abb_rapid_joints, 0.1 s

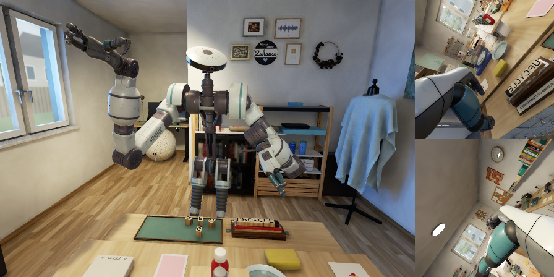R joints 65 16 -1 127 13 -75 101, 704 -222 711, 75 64 16, 63 -77 12, 119, tips 21 -14 152, 30 130 154, 6 130 155. L joints 19 41 -6 139 4 -108 19, 503 398 153, -2 46 -89, -98 -17 -7, 40, tips 21 -16 153, 21 -99 155, 8 -54 93. Torso joints 538. Base. Camera 1339 273 546, -95 -20 -22, -21 98 1
T_ROB_R: MoveAbsJ [64.5,16.4,-0.6,126.9,13.1,-74.6,100.7], vmax, fine, tool0;
T_ROB_R: g_MoveTo 119.0;
T_ROB_R: Set_thumb [21.3,-13.6,151.9];
T_ROB_R: Set_index [29.9,129.6,153.6];
T_ROB_R: Set_middle [5.7,130.3,154.5];
T_ROB_L: MoveAbsJ [18.7,40.9,-5.7,139.4,3.6,-107.7,19.5], vmax, fine, tool0;
T_ROB_L: g_MoveTo 40.5;
T_ROB_L: Set_thumb [21.4,-16.0,152.7];
T_ROB_L: Set_index [21.2,-99.4,154.5];
T_ROB_L: Set_middle [8.4,-54.3,93.0];
Set_torso [537.8];
Set_base [0.0,0.0,0.0];

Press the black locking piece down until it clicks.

Stop;
